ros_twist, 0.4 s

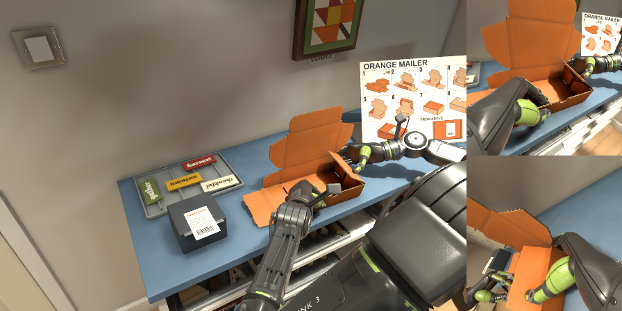R 465 -53 69, -19 96 -21, 97 15 -19, 96, tips 19 -9 122, 21 103 125, 4 106 125, -12 107 122, -28 104 102. L 386 71 42, 0 -72 -70, -97 17 -18, 0, tips 14 -42 124, 21 -54 126, 3 -54 125, -12 -52 122, -27 -51 109. Base. Camera -55 514 620, 75 -33 -58, -42 -90 -4

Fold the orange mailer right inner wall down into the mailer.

right_twist: {linear: {x: -0.003, y: -0.007, z: -0.020}, angular: {x: -0.11, y: -0.21, z: -0.17}}
right_gripper: {position: 0.096}
right_thumb: {thumb_x: -0.004, thumb_y: 0.000, thumb_z: -0.001}
right_index: {index_x: 0.002, index_y: 0.003, index_z: -0.001}
right_middle: {middle_x: 0.000, middle_y: 0.000, middle_z: 0.000}
right_ring: {ring_x: 0.000, ring_y: 0.000, ring_z: 0.000}
right_little: {little_x: -0.001, little_y: 0.003, little_z: -0.001}
left_twist: {linear: {x: 0.000, y: 0.001, z: 0.000}, angular: {x: 0.00, y: 0.00, z: 0.00}}
left_gripper: {position: 0.000}
left_thumb: {thumb_x: 0.002, thumb_y: 0.000, thumb_z: 0.000}
left_index: {index_x: -0.001, index_y: 0.011, index_z: -0.007}
left_middle: {middle_x: 0.000, middle_y: 0.000, middle_z: 0.000}
left_ring: {ring_x: 0.000, ring_y: 0.000, ring_z: 0.000}
left_little: {little_x: 0.000, little_y: 0.000, little_z: 0.000}
cmd_vel: {linear: {x: 0.000, y: 0.000}, angular: {z: 0.000}}
